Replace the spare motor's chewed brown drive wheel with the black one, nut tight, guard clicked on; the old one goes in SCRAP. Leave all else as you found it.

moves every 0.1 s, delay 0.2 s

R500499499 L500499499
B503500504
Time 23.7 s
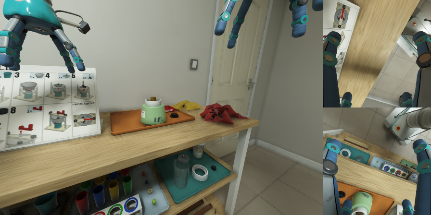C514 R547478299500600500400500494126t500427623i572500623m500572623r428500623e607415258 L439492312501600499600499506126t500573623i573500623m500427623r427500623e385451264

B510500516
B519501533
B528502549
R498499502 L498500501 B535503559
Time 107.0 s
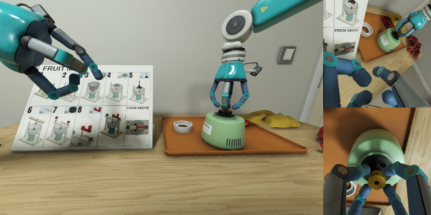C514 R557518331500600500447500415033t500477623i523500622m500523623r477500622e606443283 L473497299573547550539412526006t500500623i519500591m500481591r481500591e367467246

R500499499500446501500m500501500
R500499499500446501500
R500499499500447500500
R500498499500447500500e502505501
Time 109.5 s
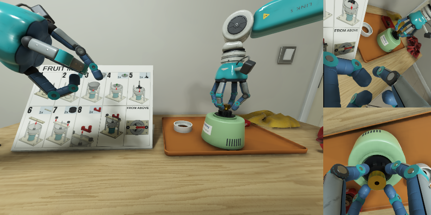C514 R557519331500600500443500582036t500475623i525500623m500525623r476500623e612458285 L473498299573547550539412526006t500500623i519500591m500481591r481500591e367467246

R500499499500502500500t500505500i494500500m500495500r504500500
R500499499500505500500t500502501i498500501m500498501r502500501
R501500499500511500500t500501500i497500499m500497499r502500500
R501500499500527500500t500509494i484500490m500484490r516500491
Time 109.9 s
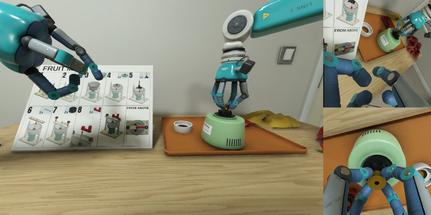C514 R557518331500600500445500583021t500483621i517500621m500517621r482500621e612458285 L473498299573547550539412526006t500500623i519500591m500481591r481500591e367467246

R500500500500544500500t500517489i474500482m500474482r526500483
R500499500500551500500t500515491i476500484m500476484r523500485
R501498499501553500500t500515491m500476485r523500485e499494499
R501498499501554500500i476500484
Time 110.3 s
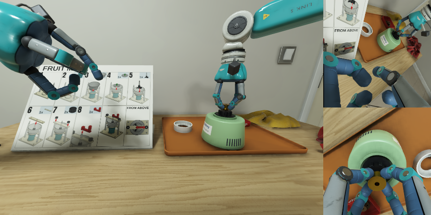C514 R557519331500600500481500598018t500484621i515500621m500516621r484500621e612457285 L473498299573547550539412526006t500500623i519500591m500481591r481500591e367467246

R500498499500554500500m500475484r524500485
R501498499500553500500t500515491e497494500
R501498499500553500500
R500498499500553500500
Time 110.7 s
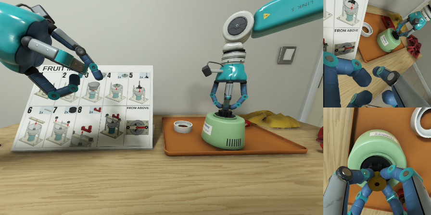C514 R557519331500600500557500582018t500484621i515500621m500516621r484500621e612455285 L473498299573547550539412526006t500500623i519500591m500481591r481500591e367467246

R500498499500553500500e497493499
R500498499500553500500
R500498499500553500500
R500498499500553500500
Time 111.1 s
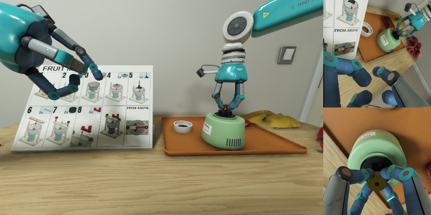C514 R557519331500600500599500517018t500484621i515500621m500516621r484500621e611452284 L473498299573547549539412526006t500500623i519500591m500481591r481500591e367467246

R500498499500553500500e496491499
R500498499500553500500
R500498499500554500500
R500498499500553500500
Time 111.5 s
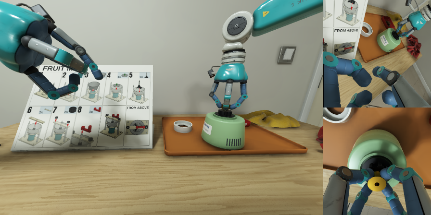C514 R557519331500600500581500441018t500484621i515500621m500516621r484500621e610450284 L473498299573547550539412526006t500500623i519500591m500481591r481500591e367467246

R500498499500553500500
R500498499500553500500e494491499
R500498499500553500500
R500498499500553500500
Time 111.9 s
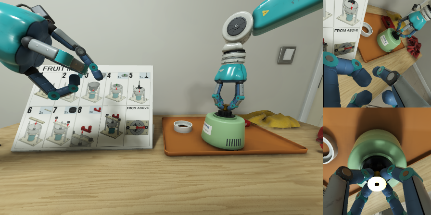C514 R557519331500600500514500401018t500484621i515500621m500516621r484500621e608447283 L473498299573547550539412526006t500500623i519500591m500481591r481500591e367467246

R500498499500553500500
R500498499499554500500
R500498499500553500500e492490499
R500498499500553500500
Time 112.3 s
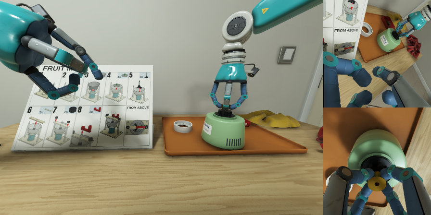C514 R557519331500600501439500421018t500484621i515500621m500516621r484500621e606443283 L473497299573547550539412526006t500500623i519500591m500481591r481500591e367467246

R500498499500553500500
R500498499500553500500
R500498499500549500500
R500498499500531500500
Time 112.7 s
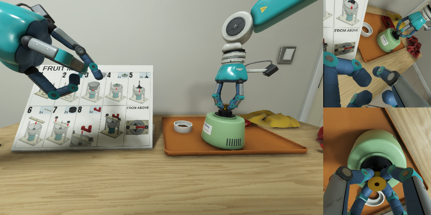C514 R557519331500600500401500489018t500484621i515500621m500516621r484500621e603439282 L473497299573547550539412526006t500500623i519500591m500481591r481500591e367467246

hold
R500498499500502500500i475501483r524501484
hold
hold
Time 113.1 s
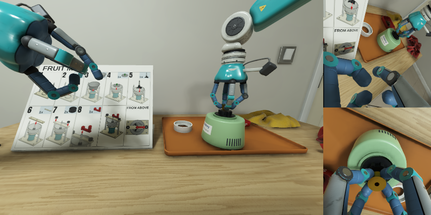C514 R557519331500600500406500535018t500484621i515500621m500516621r484500621e602437282 L473497299573547550539412526006t500500623i519500591m500481591r481500591e367467246

R500497499500499500500t500512493i481501488m500481489r519501489
R500496500500498500500t500504498i493500497m500493497r507500497
R500496500500498500500t500499500i501500500m500501500r499500500
R500497499500494500500t500498500i502500500m500502500r498500500
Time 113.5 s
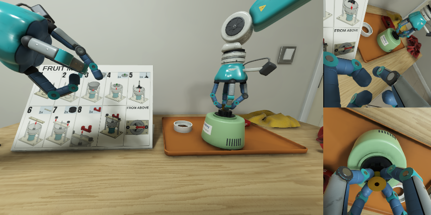C514 R557519331500600500406500535018t500484621i515500621m500516621r484500621e602437282 L473497299573547550539412526006t500500623i519500591m500481591r481500591e367467246

R500497499500476500500t500497500i503500500m500503500r497500500
R500498499500457500500
R501499499500448500500t500498500r498500500e506507501
R500499499500446500500
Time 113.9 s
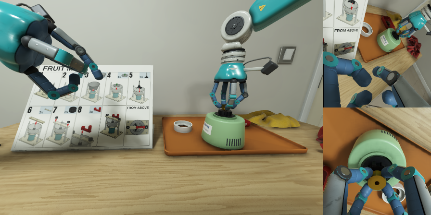C514 R557518331500600500400500510024t500481621i519500622m500519621r481500621e603439282 L473497299573547550539412526006t500500623i519500591m500481591r481500591e367467246

R500499499500446500500
R500499499500447500500t500498501i503500501m500502501r498500501
R500499499500447501500t500497501i504500501m500504501r497500501
R500499499500446501500t500496501i504500501m500504501r496500501
